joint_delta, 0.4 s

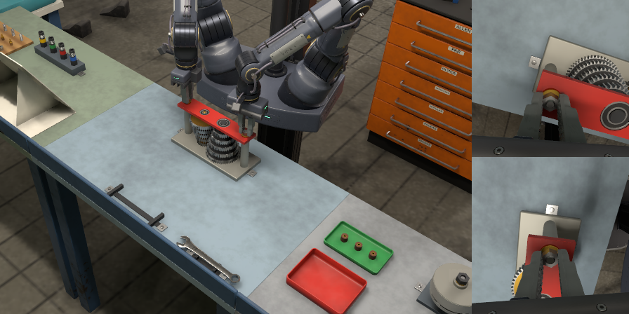R joints -42 14 -27 126 -17 48 119, 324 -151 160, -1 0 -100, -100 1 1, 16. L joints -9 28 20 112 -33 56 -131, 382 82 160, -1 0 -100, -2 -100 0, 16. Torso joints 576. Base. Camera 1572 600 1246, -67 -31 -68, -44 90 3

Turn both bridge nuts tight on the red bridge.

R500500499501499500503522 L500500501500499498497521 B500500500
